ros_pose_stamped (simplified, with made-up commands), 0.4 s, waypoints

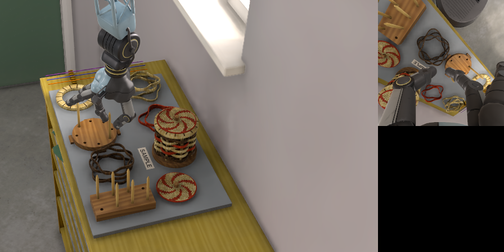R 587 22 184, -6 9 -99, -55 83 11, 19, tips 0 -22 176, 30 124 157, 0 20 178, -30 124 157. Base. Camera 119 -1235 1315, 38 66 -65, 89 -45 7
pose: {position: {x: 0.5872, y: 0.0223, z: 0.1843}, orientation: {x: 0.291, y: -0.955, z: -0.053, w: 0.013}}
gripper: {position: 0.0194}
thumb: {thumb_x: 0.0000, thumb_y: -0.0224, thumb_z: 0.1758}
index: {index_x: 0.0303, index_y: 0.1241, index_z: 0.1574}
middle: {middle_x: 0.0000, middle_y: 0.0203, middle_z: 0.1783}
ring: {ring_x: -0.0303, ring_y: 0.1241, ring_z: 0.1573}
base: {forward: 0.0000, left: 0.0000, turn_left: 0.000}

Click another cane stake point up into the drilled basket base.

pose: {position: {x: 0.5446, y: -0.1179, z: 0.1804}, orientation: {x: 0.268, y: -0.962, z: -0.051, w: 0.017}}
thumb: {thumb_x: 0.0000, thumb_y: -0.0220, thumb_z: 0.1764}
index: {index_x: 0.0303, index_y: 0.1243, index_z: 0.1573}
middle: {middle_x: 0.0000, middle_y: 0.0202, middle_z: 0.1783}
ring: {ring_x: -0.0303, ring_y: 0.1243, ring_z: 0.1573}
